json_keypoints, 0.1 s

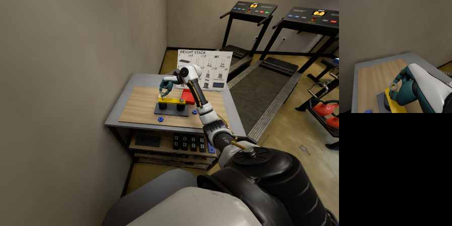R 567 -266 1048, -3 53 -85, 98 19 8, 10, tips 15 30 124, 15 64 125, 6 45 63, -10 42 56, -22 41 51. Base. Head -28 49. Camera 65 -41 1506, 57 -31 -77, -47 -88 0
{"arm": {"points": [570.5, -328.8, 1149.7, 552.1, -268.6, 1046.5, 581.3, -262.8, 1048.9], "thumb": [15.2, 29.7, 124.1], "index": [15.1, 63.8, 125.1], "middle": [6.4, 45.2, 62.7], "ring": [-9.8, 42.1, 56.4], "little": [-21.8, 41.3, 51.4]}, "base": [0.0, 0.0, 0.000], "head": [-0.494, 0.861]}

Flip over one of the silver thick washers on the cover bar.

{"arm": {"points": [573.5, -342.6, 1137.3, 557.0, -267.3, 1044.8, 576.8, -264.7, 1045.6], "thumb": [16.3, 40.7, 121.2], "index": [16.5, 53.0, 122.1], "middle": [6.3, 45.2, 62.6], "ring": [-10.0, 41.5, 56.5], "little": [-21.5, 41.4, 51.4]}, "base": [0.0, 0.2, 0.000]}
